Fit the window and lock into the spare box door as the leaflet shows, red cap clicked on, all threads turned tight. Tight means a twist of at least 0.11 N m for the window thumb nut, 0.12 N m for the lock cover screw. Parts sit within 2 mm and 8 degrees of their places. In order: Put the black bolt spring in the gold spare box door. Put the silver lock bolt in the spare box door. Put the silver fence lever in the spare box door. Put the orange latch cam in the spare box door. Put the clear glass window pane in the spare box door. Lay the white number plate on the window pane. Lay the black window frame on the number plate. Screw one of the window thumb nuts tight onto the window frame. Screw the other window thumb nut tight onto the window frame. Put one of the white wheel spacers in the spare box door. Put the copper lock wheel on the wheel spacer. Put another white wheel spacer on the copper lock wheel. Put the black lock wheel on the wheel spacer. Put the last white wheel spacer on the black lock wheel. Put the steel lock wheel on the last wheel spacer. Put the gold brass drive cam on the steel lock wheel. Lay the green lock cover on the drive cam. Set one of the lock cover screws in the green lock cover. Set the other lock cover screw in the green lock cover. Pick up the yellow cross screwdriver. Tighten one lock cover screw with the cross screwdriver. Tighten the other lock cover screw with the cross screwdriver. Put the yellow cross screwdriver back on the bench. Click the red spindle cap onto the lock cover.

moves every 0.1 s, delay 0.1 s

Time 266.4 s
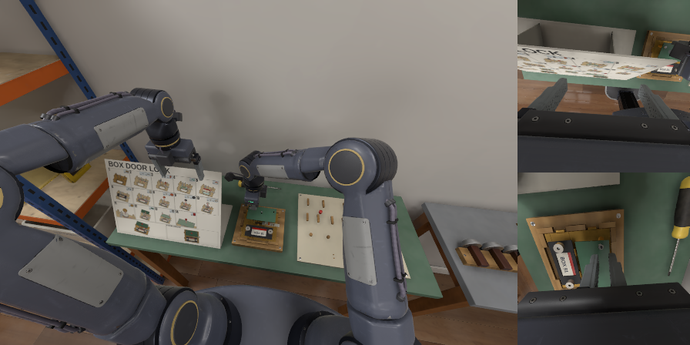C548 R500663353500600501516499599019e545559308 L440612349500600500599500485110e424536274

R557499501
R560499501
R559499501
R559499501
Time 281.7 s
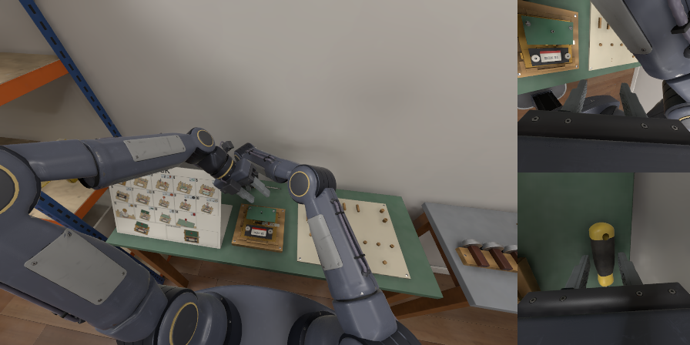C548 R489679393502598517514483598043e531593324 L500617332565575490574434489051e426537279

hold
hold
R501499499500500500460
R501499499500500500460
R501499499500500500460
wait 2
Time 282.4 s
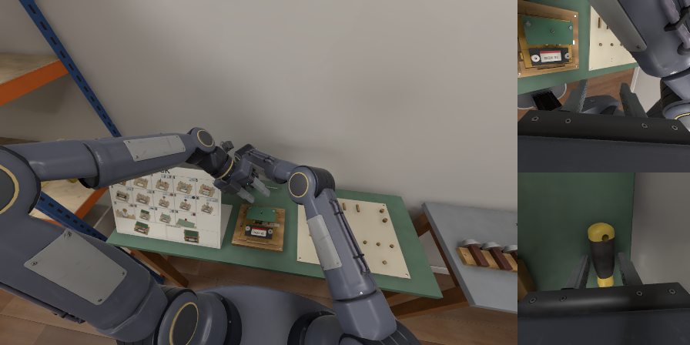C548 R489680393502598517514483598043e531594324 L500617332565575490574434489051e426537279

R500499499500500500466
hold
hold
hold
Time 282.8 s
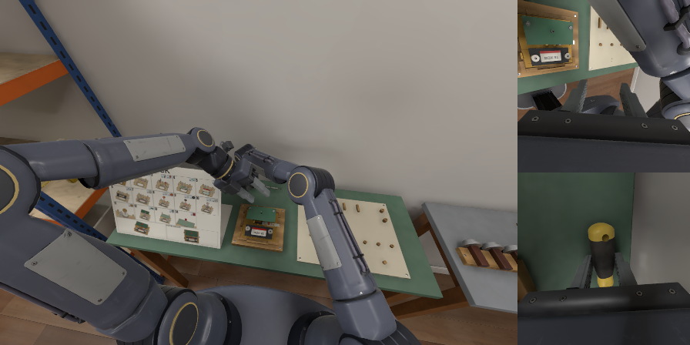C548 R489680393502599517514483598033e531594324 L500617332565575490574434489051e426537279

R501492498
R502483496
R507472488
R512466478500500501500
R516464469500500504500
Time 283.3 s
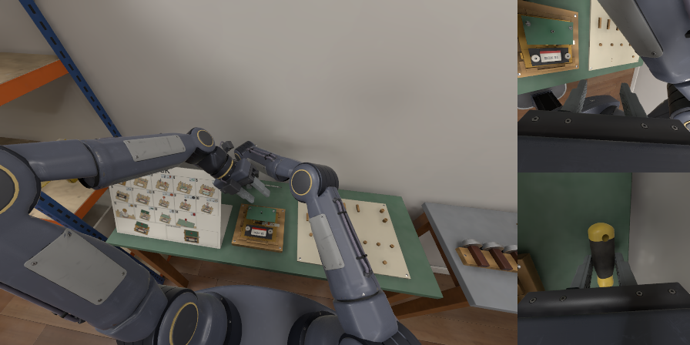C548 R490673390502598517514482597033e535584321 L500617332565575490574434489051e426537279

R518465463499500506500
R519467460499500508500
R518467458498500511500
R516469457498500515500
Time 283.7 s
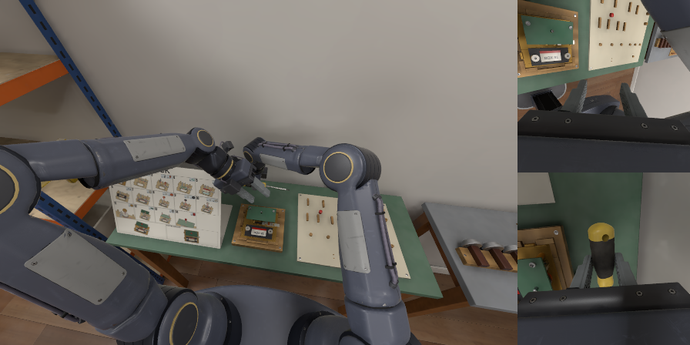C548 R497659376493598517515484597033e551564312 L500617332565575490574434489051e426537279

R515469457498500518500
R514470457498499521500e562481470
R513470455498498524500
R512472454498498526500
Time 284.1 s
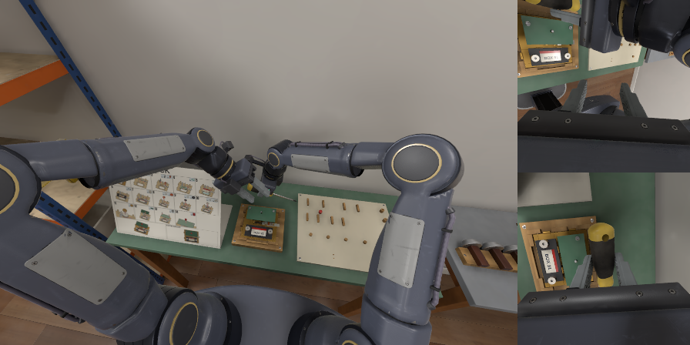C548 R502647358467593515518490598033e575555299 L500618333565575490574434489051e426537279

R512473453498497527500
R511475454499497524500
R511478456499497520500
R508484465499498513500
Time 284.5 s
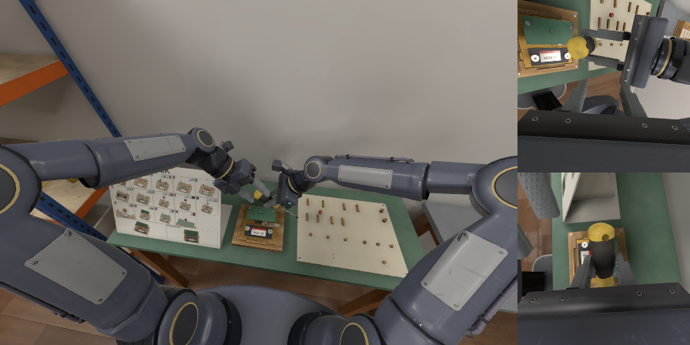C548 R507637339437577513517498599033e598557284 L500618333565575490574434489051e425537279

R505490477499499507500
R501495489 L500500499
R500497497
hold
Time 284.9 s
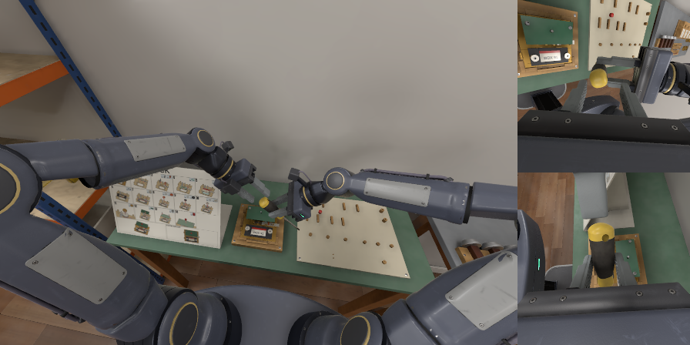C548 R508633331430571511516500599033e602557279 L500618333565575490574434489051e426537280

hold
L503505498
L507512498500501500500
L514522498499502500500
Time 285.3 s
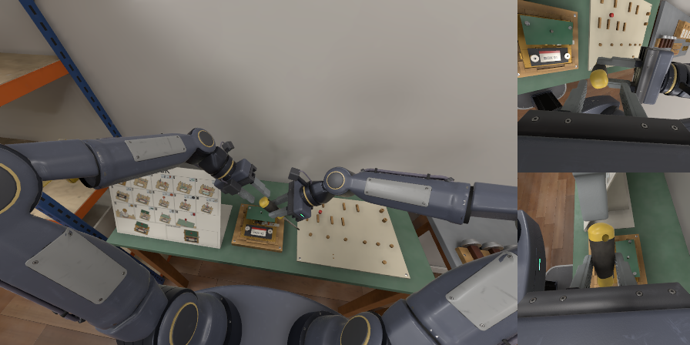C548 R509633332430571511516500599033e602557279 L501619332565575490574434489051e426537282

L519527498
L521528496
L519522495
L514516495
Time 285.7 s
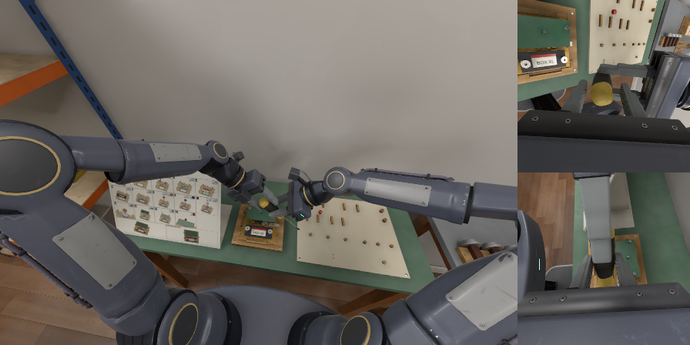C548 R508633332430571511516500599033e602557278 L507629332565575488574434488051e429539289

L509510497
L504505498
hold
hold
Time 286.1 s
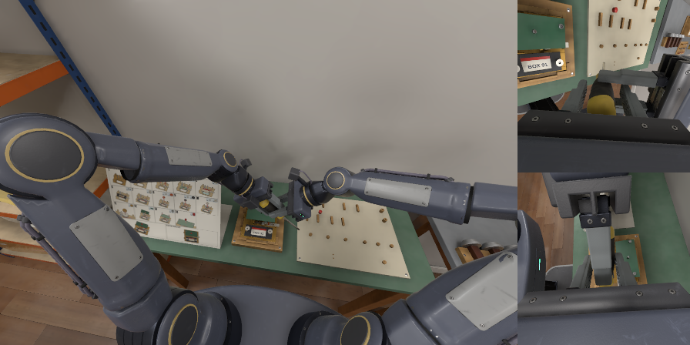C548 R508633331430571511516500599033e602557278 L512634331565575488574434488051e431540294

L500499499500500500460
L500499500500500500460
L499499500500500500460
hold
L499500499500500500460
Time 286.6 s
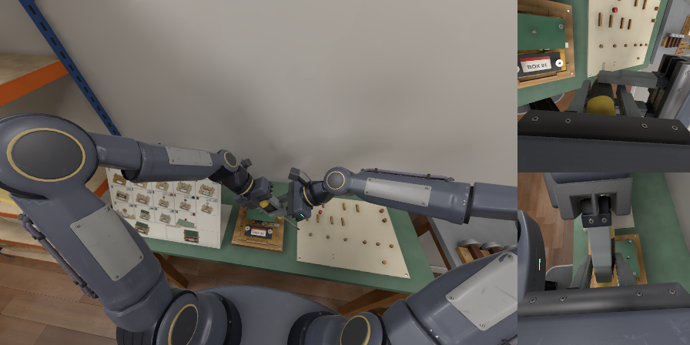C548 R508633332430571511516500599033e602557278 L512634331565575488574434488034e431540294

L501499498
hold
hold
R499500499
hold
hold
R499500499501500500519
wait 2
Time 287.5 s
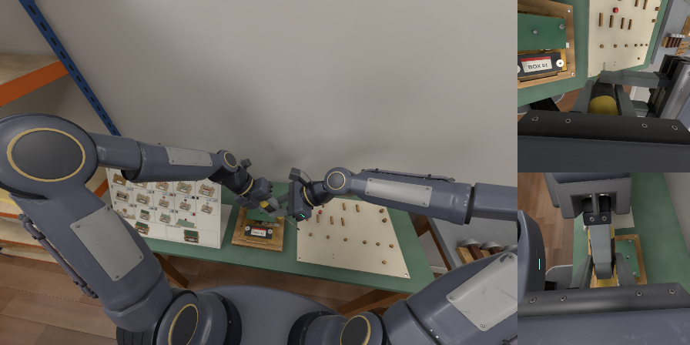C548 R509633331430571511516500599033e602557278 L512634331565575488574434488031e431540294

hold
hold
R499500499500500500500
hold
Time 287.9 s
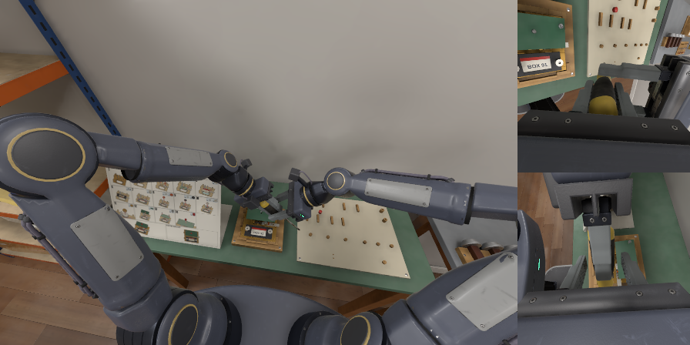C548 R508633331430571511516500599052e602557278 L512634331565575488574434488031e431540294

hold
R503497499
R507492498
R514485497
R521478496
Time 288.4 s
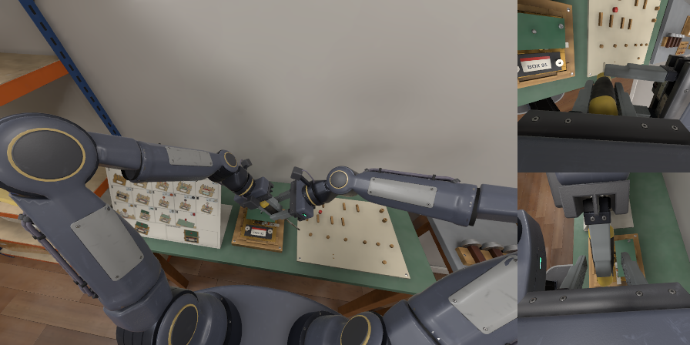C548 R510631331430571511516500599052e603557277 L512634331565575488574434488031e431540294

R525474495
R525474495
R520483494500497500500 L497498502501501503500
R512498493500493500500 L492497507502502508500
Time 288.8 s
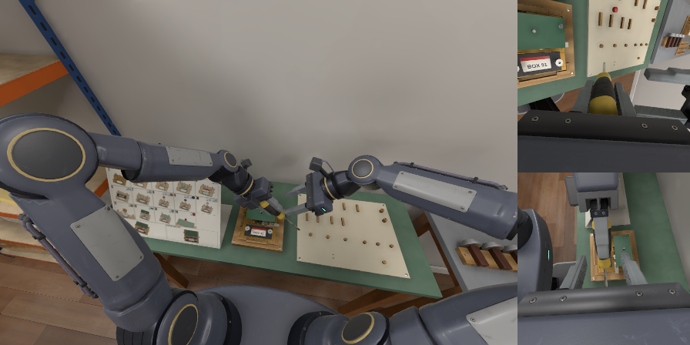C547 R521621329430571511515499599052e605553263 L512634331564576488575435487031e431540295

R504515491500488500500 L484495516503503515500
R498532489500483500500 L475492524505505522500
R493543486500479500500 L469489530507507528500
R493547485500477500500 L466488533508507531500
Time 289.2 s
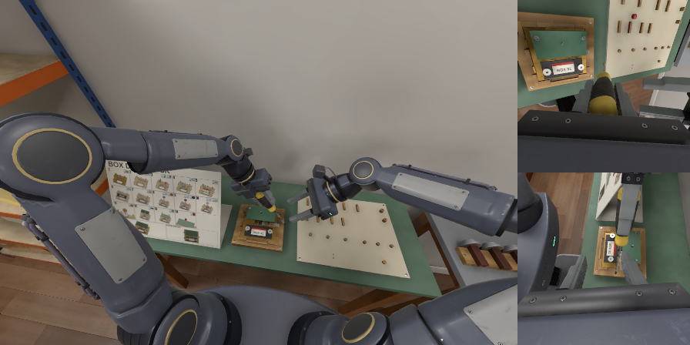C548 R521632325429571495493500600052e610562273 L503631340539592490589460478031e437539293

R494540487500480500500 L467488532508506529500
R496529490500486500500 L471489529508506526500
R497515494500492500500 L478494521506505519500
R499506496 L488503510504503511500
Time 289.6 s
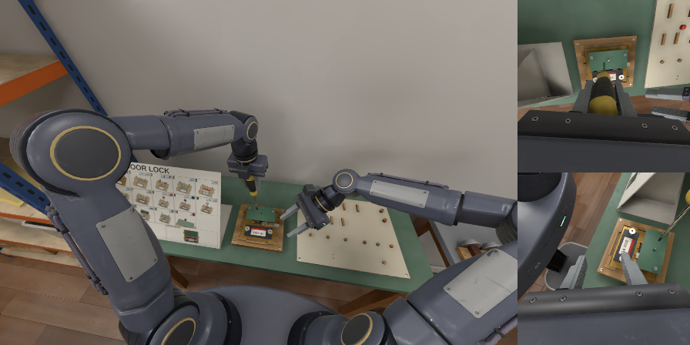C548 R519645321432570480472500596052e612572283 L492627351506600498595493469031e443538295

L495507502
hold
hold
hold
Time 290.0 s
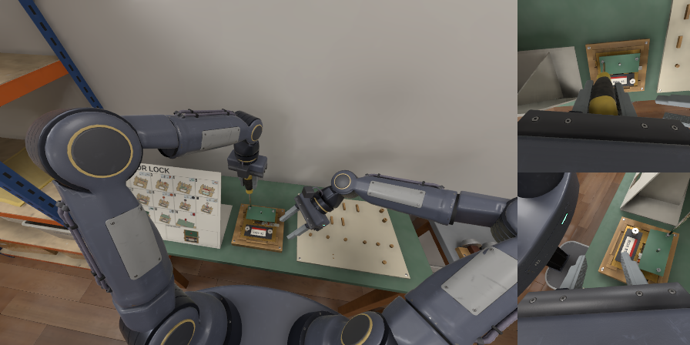C548 R519645321432570479471500596052e612573284 L490629353500600500594500467031e445539296

hold
hold
R498499500 L499499500
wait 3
L498501498
L497503497
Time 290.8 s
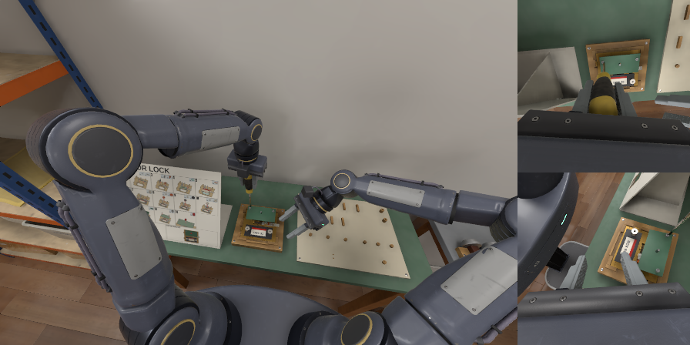C548 R519645321432570479471500596052e612573285 L490629353500600500594500467031e445539297

L498505497
L499504498500501500500
L499503499500507501500
L499503500500515500500
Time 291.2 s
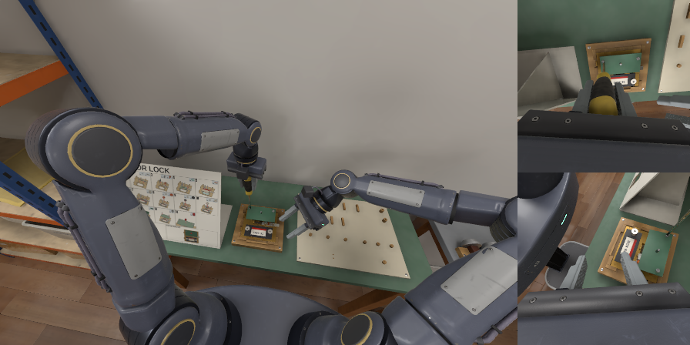C548 R519645321432570479471500596052e612573285 L490631353500600500594500467031e445539297

L499503500500519500500
L499503500500519500500
L499503499500512501500
hold
